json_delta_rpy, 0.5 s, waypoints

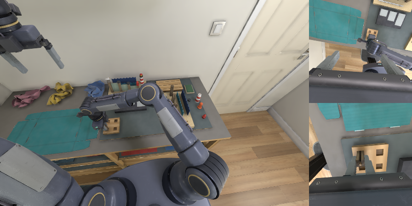R 441 214 72, 0 0 -100, 99 -11 0, 19. L 481 294 497, 0 0 -100, 0 -100 0, 110. Base. Head -13 52. Camera 47 -15 745, 60 -14 -79, -22 -97 0

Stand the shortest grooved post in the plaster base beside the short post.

{"right": {"position": {"x": -1.2, "y": -21.9, "z": 39.3}, "rotation": {"roll": -0.1, "pitch": 0.0, "yaw": -3.9}, "grip": 0.00}, "left": {"rotation": {"roll": 0.1, "pitch": -0.1, "yaw": 0.0}}}
